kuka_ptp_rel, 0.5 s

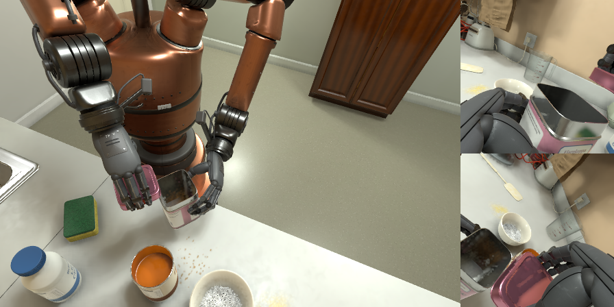R joints -21 54 -2 76 -31 23 20, 622 49 208, -3 4 -100, 94 35 -1, 72, tips 12 -1 105, 18 83 106, 3 83 105, -10 83 102. L joints 22 58 6 105 137 50 -113, 602 127 119, 41 -85 -34, -90 -43 -1, 64, tips 13 -1 105, 17 -78 106, 3 -78 105, -11 -77 102. Torso joints 262. Camera 910 158 620, -64 12 -76, 11 99 6

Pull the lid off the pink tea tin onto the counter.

R: PTP_REL {A1 -2.56, A2 7.50, A3 -13.06, A4 3.00, A5 -0.36, A6 -12.16, A7 9.91}
R: GRIP(57.0)
L: PTP_REL {A1 0.91, A2 3.57, A3 -0.34, A4 -2.31, A5 -1.34, A6 2.45, A7 -0.01}
L: GRIP(49.1)
